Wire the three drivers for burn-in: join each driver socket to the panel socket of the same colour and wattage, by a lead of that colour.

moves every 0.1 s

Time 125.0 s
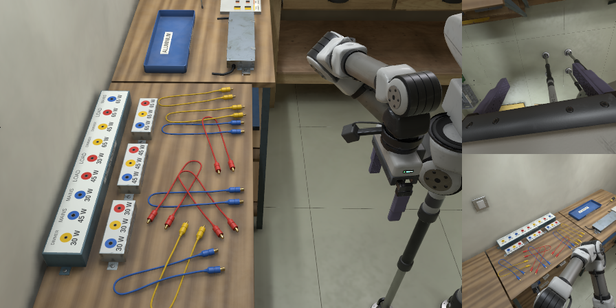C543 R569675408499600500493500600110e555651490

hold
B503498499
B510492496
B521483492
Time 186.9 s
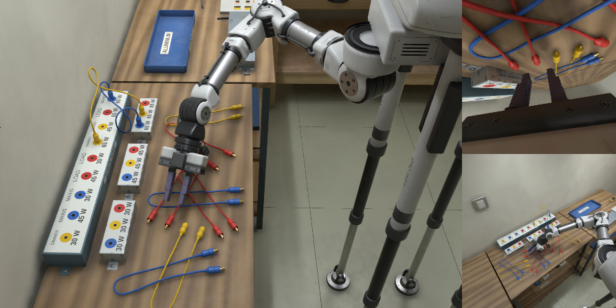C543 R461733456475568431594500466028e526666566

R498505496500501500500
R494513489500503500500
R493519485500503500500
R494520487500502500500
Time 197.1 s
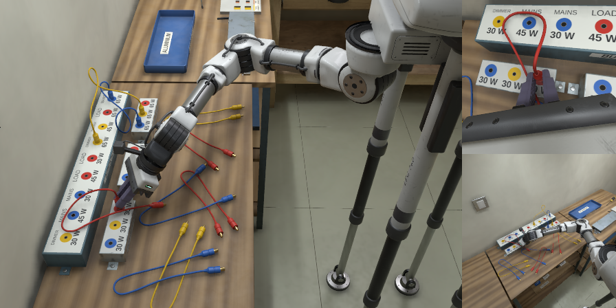C543 R426731456437575480469499595013e507683545

R500514500
R500516500501500498500
R500519500
R500519500
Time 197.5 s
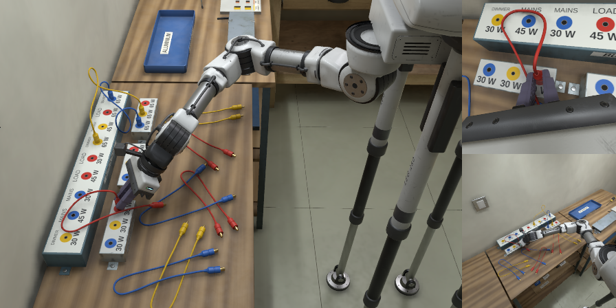C543 R426732455436574480469499595013e508684545

R500520500
R500521500
R500520500
R500514500e497498497
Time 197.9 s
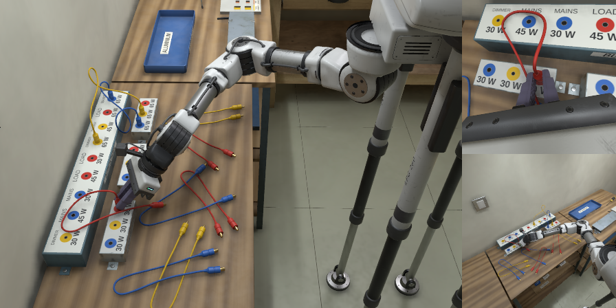C543 R426733455435573480469499595013e508685546

R500508500
R500503500
R500499500
R500498500
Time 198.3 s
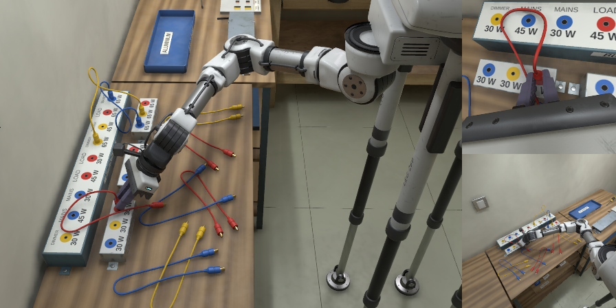C543 R426733455437575480469499595013e507683545

hold
hold
R500498500500500500515
hold
hold
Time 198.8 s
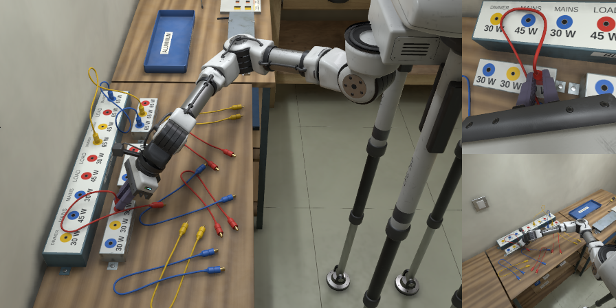C543 R426732455438576481469499595015e507683545

hold
hold
hold
hold
hold
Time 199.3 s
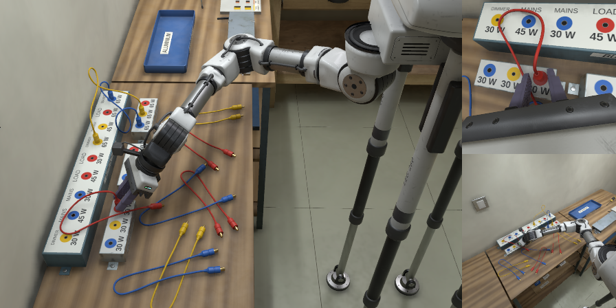C543 R426732455438576481469499595028e507683545

R509490503
R517480506501500499500
R519479507505499492500e499475505
R517486505509498484500e489467492
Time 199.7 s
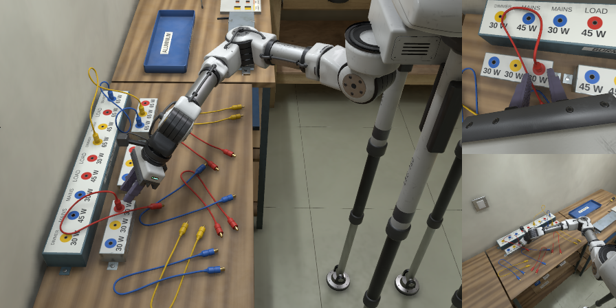C543 R432725458443581483468497595028e508678547

R514492503512497477500
R512496503514496473500
R511497503514495472500
R512497502514495471500
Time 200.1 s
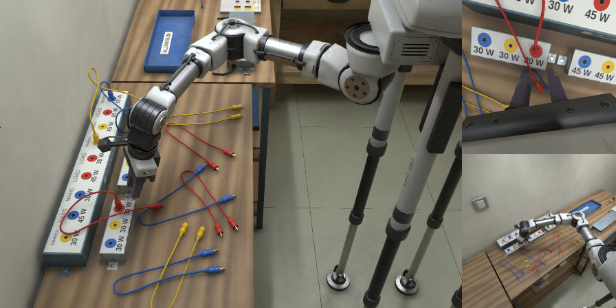C543 R437724459477597497461493592028e500667538

R512498500513495471500
R512500499513495471500
R511503500512495471500
R510506501511495472500
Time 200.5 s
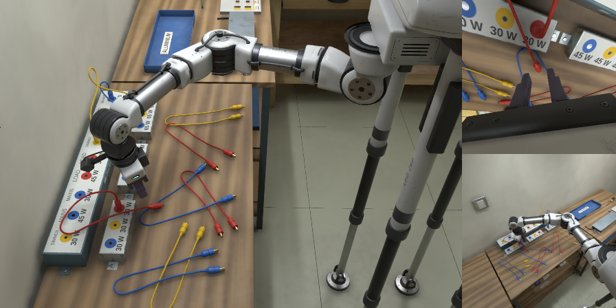C543 R442724458517598514452496588028e492665520

R508512500510496476500
R507516500508497481500
R504512500504499489500
R501505500
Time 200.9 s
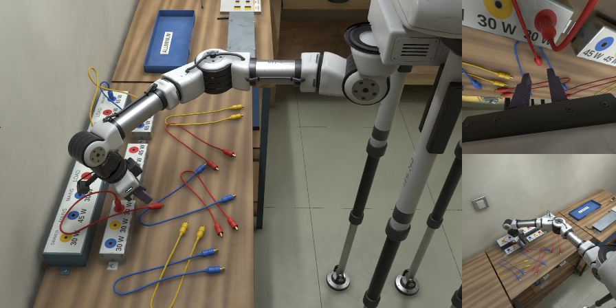C543 R444729458538590522449501586028e489670505

hold
hold
R504512503500500501500
R507522505e501488508
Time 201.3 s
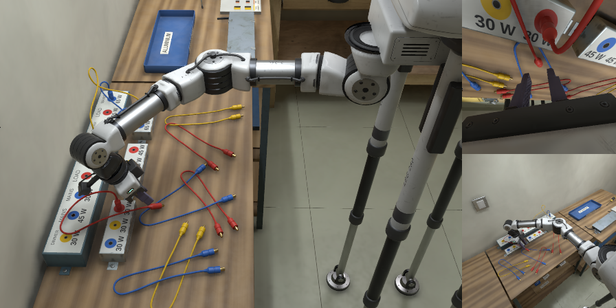C543 R445732459538590522449500586028e489671506

R508526506499500501500e502489511
R506520505
R507519504499500501500
R505515503
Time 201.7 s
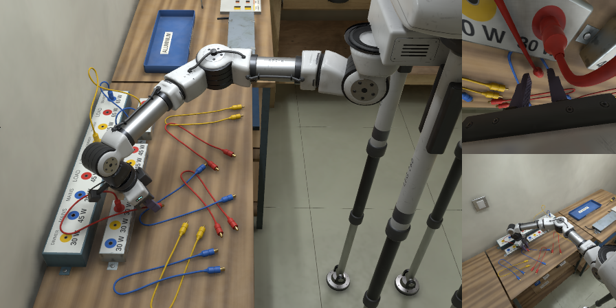C543 R448740461536591521449500586028e489670509

R504508502
hold
R500500500
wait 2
R500500500500500500472
hold
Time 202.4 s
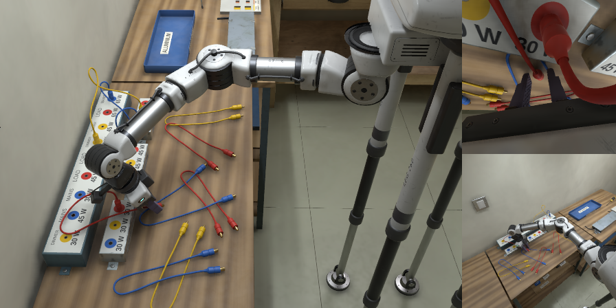C543 R448741461536591521449500586028e490671511

hold
hold
hold
hold
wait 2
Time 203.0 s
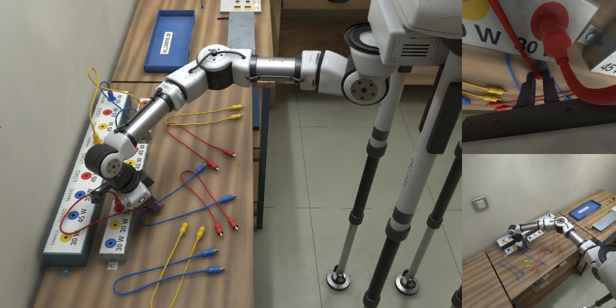C543 R448741461536591521449500586013e490671511

R497487503
R492473507500500501500
R485461512500503508500
R480459515500506515500e506468522
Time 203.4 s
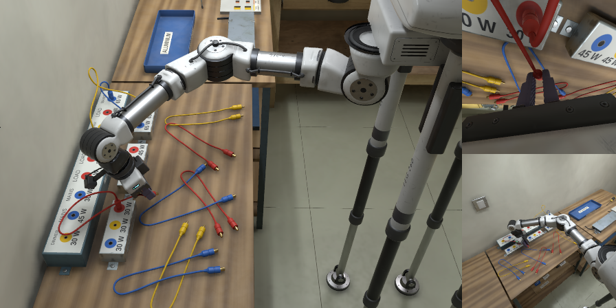C543 R444730464530593521451497587013e490666513

R474460519499510522500e511465532
R470465521497511526500e514469536
R467472523495512528500e517477539
R466476524495512529500e519482538
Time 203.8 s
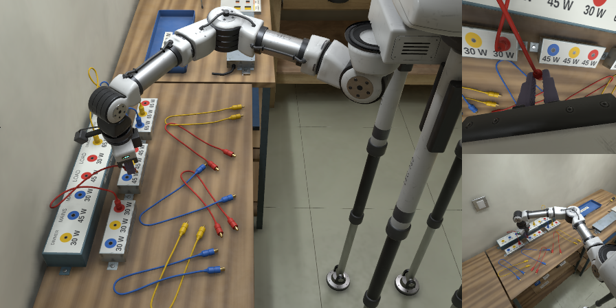C543 R432717473498599514469486594013e495654527

R465482526494513528500e520487536
R464487526492512528500e520493535
R461492529490512528500e520500534
R460497530490511528500
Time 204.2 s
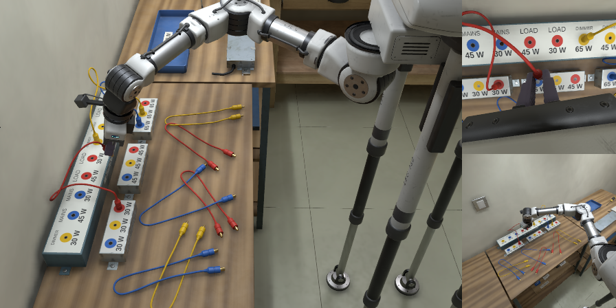C543 R417712484462592507491488599013e503650541

R460505531489511526500
R461513530489509523500
R470523525493506515500
R480527517497503508500e502521505
